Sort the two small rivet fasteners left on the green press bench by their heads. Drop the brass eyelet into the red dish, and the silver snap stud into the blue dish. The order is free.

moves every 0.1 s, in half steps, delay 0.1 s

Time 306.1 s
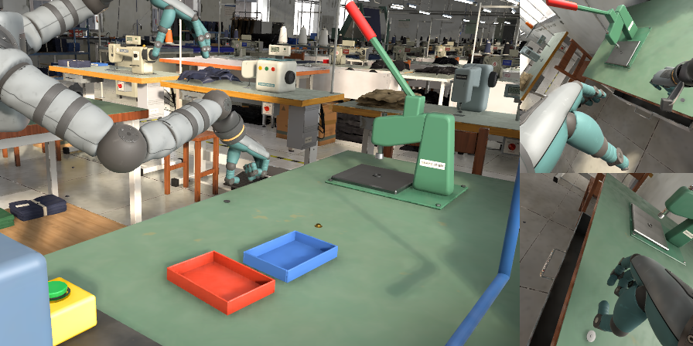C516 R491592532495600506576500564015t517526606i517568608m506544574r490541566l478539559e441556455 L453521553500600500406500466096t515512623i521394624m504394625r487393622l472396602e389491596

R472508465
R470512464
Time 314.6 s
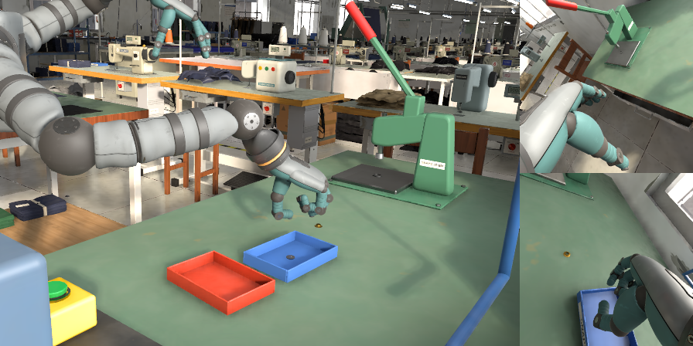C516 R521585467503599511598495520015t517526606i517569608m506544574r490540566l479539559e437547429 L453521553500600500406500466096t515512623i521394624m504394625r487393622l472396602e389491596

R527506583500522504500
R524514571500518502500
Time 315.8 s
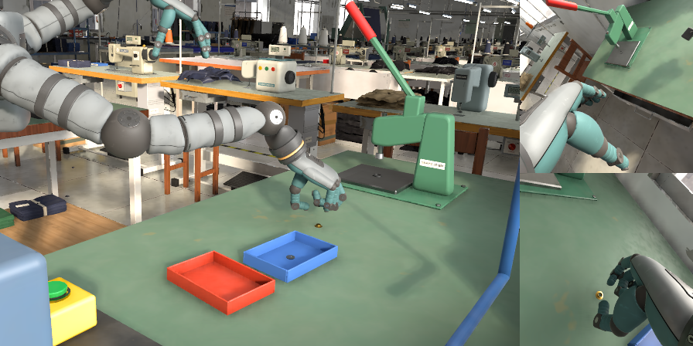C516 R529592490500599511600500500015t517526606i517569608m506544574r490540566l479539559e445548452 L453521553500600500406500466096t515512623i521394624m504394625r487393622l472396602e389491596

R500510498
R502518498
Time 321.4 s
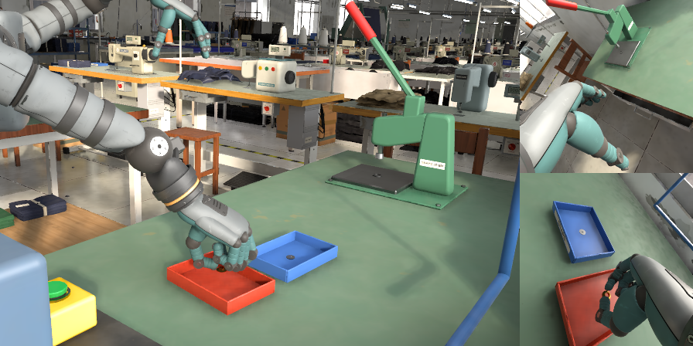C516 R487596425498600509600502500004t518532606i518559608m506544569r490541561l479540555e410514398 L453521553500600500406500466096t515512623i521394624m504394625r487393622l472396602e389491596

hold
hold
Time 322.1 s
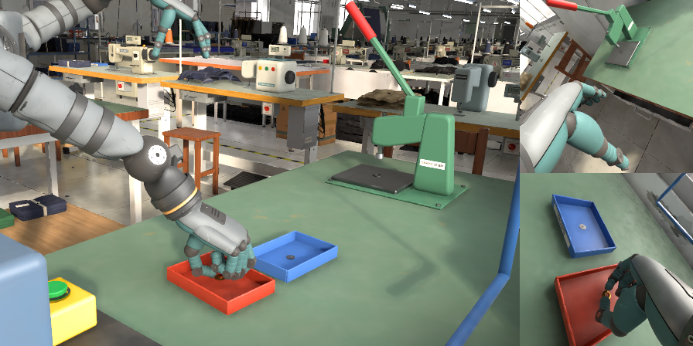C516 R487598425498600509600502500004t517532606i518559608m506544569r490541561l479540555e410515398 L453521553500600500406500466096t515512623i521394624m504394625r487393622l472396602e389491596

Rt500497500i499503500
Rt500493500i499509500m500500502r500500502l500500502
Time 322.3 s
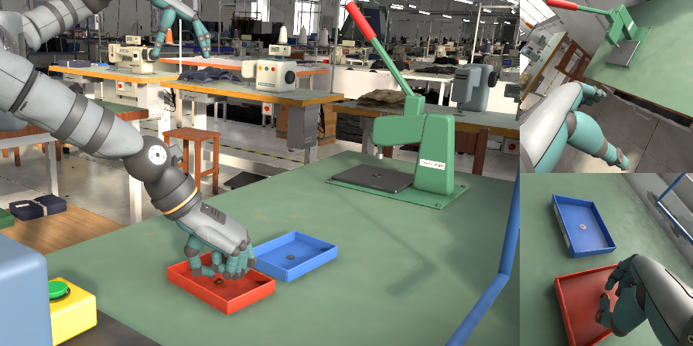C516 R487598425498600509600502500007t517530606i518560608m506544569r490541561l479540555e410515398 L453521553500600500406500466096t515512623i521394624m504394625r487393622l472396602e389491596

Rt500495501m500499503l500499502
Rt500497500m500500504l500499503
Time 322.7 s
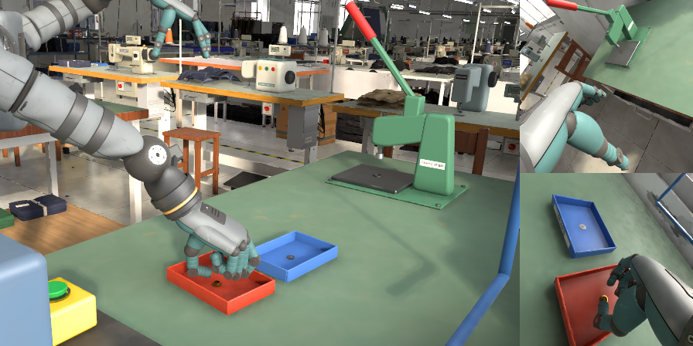C516 R487598425498600509600502500015t517526607i517568608m506543573r490541563l479539558e410515398 L453521553500600500406500466096t515512623i521394624m504394625r487393622l472396602e389491596

Rm500500501
Rr500499501
Rr500499501
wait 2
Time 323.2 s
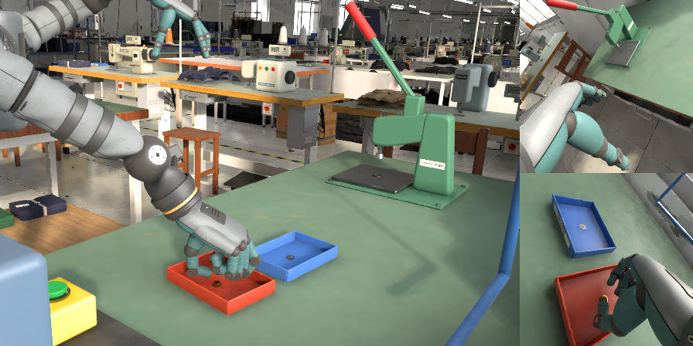C516 R487598425498600509600502500015t517526606i517568608m506543574r490540566l479539559e410515398 L453521553500600500406500466096t515512623i521394624m504394625r487393622l472396602e389491596

R496492502
R496484502
R494472502e494492498
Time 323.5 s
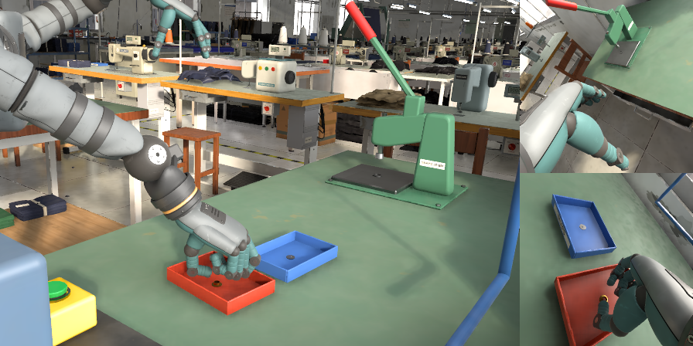C516 R487597425498600509600502500015t517526606i517568608m506543574r490540566l479539559e410514398 L453521553500600500406500466096t515512623i521394624m504394625r487393622l472396602e389491596

R492458504e490480499
R486442507e488456503
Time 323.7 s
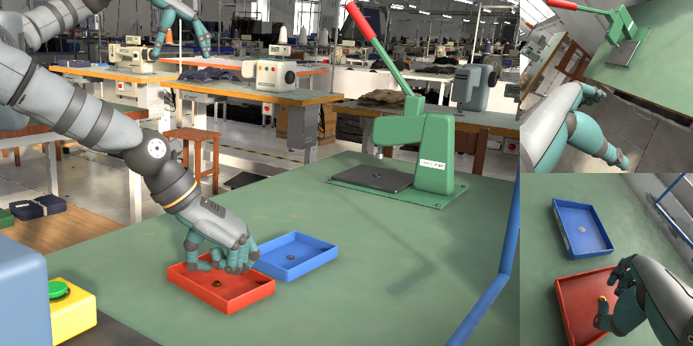C516 R486594425498600509600502500015t517526606i517568608m506543574r490540566l479539559e409512398 L453521553500600500406500466096t515512623i521394624m504394625r487393622l472396602e389491596

R479434511
R475432515
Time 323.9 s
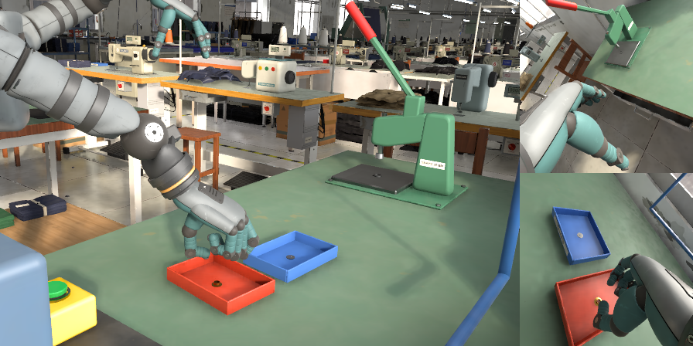C516 R485588425498600509600502500015t517526606i517568608m506543574r490540566l479539559e407507398 L453521553500600500406500466096t515512623i521394624m504394625r487393622l472396602e389491596

R471434516
R473446516
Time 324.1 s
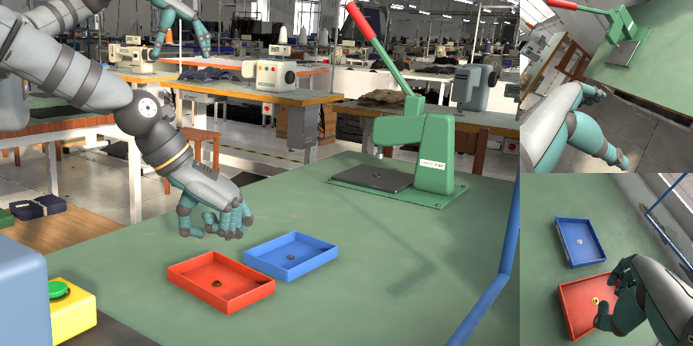C516 R483581427499600509600501500015t517526606i517568608m506543574r490540566l479539559e405500399 L453521553500600500406500466096t515512623i521394624m504394625r487393622l472396602e389491596

R477460513
R484472509
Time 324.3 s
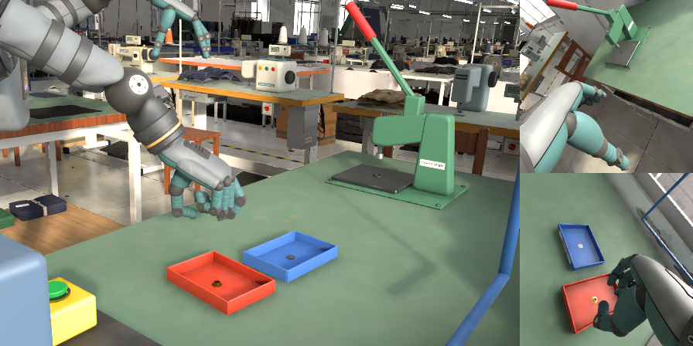C516 R480574429499600509600501500015t517526606i517568608m506543574r490540566l479539559e402495400 L453521553500600500406500466096t515512623i521394624m504394625r487393622l472396602e389491596

R490484507
R494492504
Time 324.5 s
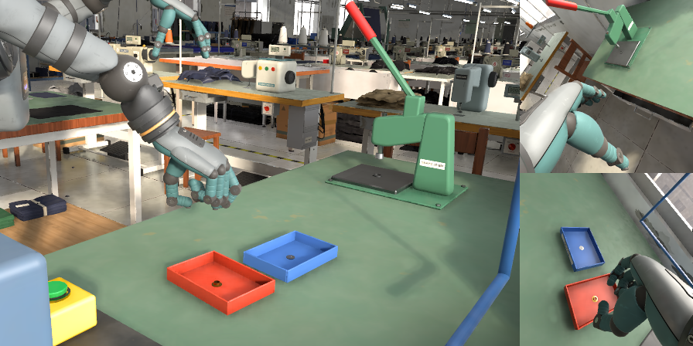C516 R478571429499600509600501500015t517526606i517568608m506543574r490540566l479539559e400492401 L453521553500600500406500466096t515512623i521394624m504394625r487393622l472396602e389491596

hold
hold
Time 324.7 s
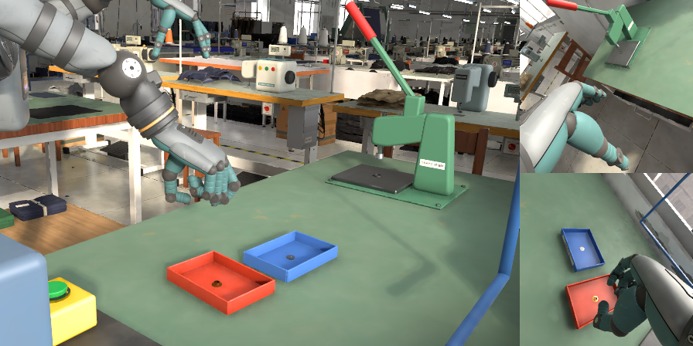C516 R478570430498600509600502500015t517526606i517568608m506543574r490540566l479539559e399491401 L453521553500600500406500466096t515512623i521394624m504394625r487393622l472396602e389491596

hold
hold
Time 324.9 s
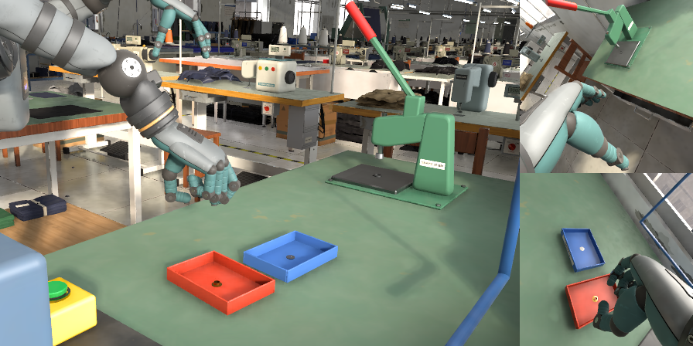C516 R478570430498600509600502500015t517526606i517568608m506543574r490540566l479539559e399491401 L453521553500600500406500466096t515512623i521394624m504394625r487393622l472396602e389491596

hold
hold
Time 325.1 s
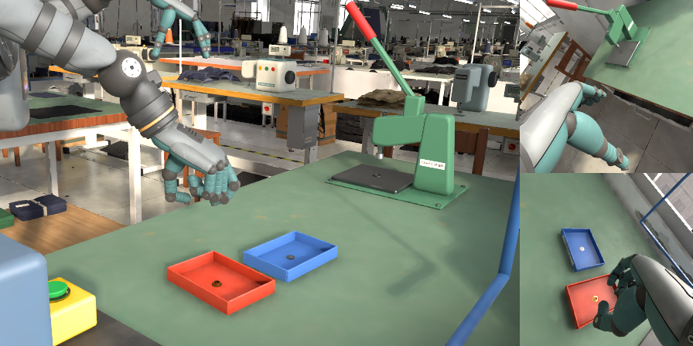C516 R478570430498600509600502500015t517526606i517568608m506543574r490540566l479539559e399491401 L453521553500600500406500466096t515512623i521394624m504394625r487393622l472396602e389491596

hold
hold
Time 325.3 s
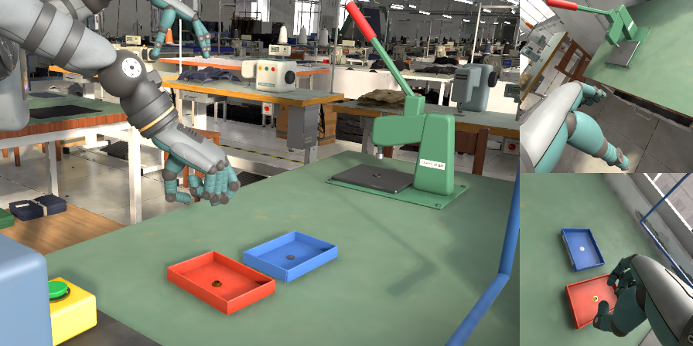C516 R478570430498600509600502500015t517526606i517568608m506543574r490540566l479539559e399491401 L453521553500600500406500466096t515512623i521394624m504394625r487393622l472396602e389491596

hold
hold
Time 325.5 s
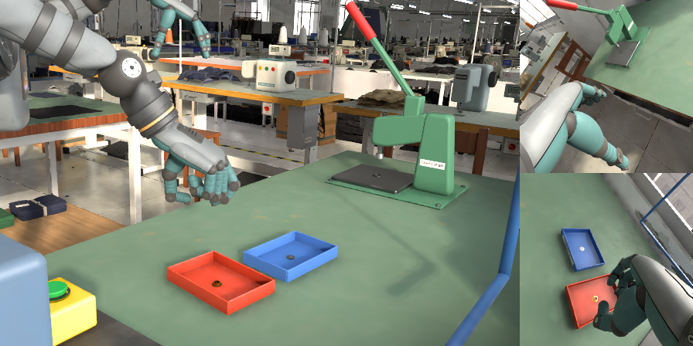C516 R478570430498600509600502500015t517526606i517568608m506543574r490540566l479539559e399491401 L453521553500600500406500466096t515512623i521394624m504394625r487393622l472396602e389491596

done
